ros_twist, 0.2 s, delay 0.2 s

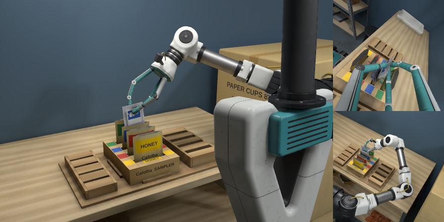R 586 23 191, -2 70 -71, 100 4 2, 4, tips 0 -9 199, 7 4 199, -7 4 199. Camera -317 448 538, 81 -49 -33, -52 -85 0

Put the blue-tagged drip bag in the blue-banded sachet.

twist: {linear: {x: 0.000, y: 0.000, z: 0.000}, angular: {x: 0.00, y: 0.00, z: 0.00}}
gripper: {position: 0.003}
thumb: {thumb_x: 0.000, thumb_y: 0.000, thumb_z: 0.000}
index: {index_x: 0.000, index_y: 0.000, index_z: 0.000}
middle: {middle_x: 0.000, middle_y: 0.000, middle_z: 0.000}
